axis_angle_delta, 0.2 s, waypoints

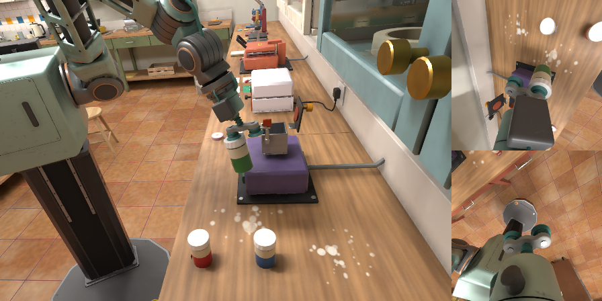R 382 68 451, 0 3 -100, 72 -70 -2, 40. L 463 499 251, 32 30 -90, -53 -73 -44, 0. Camera 909 287 533, -80 29 -53, 39 91 -9

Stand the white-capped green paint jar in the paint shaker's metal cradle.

right position: 0.0 0.0 0.0
left position: -2.9 3.7 2.6; rotation: -0.01 -0.03 1.00 7.6
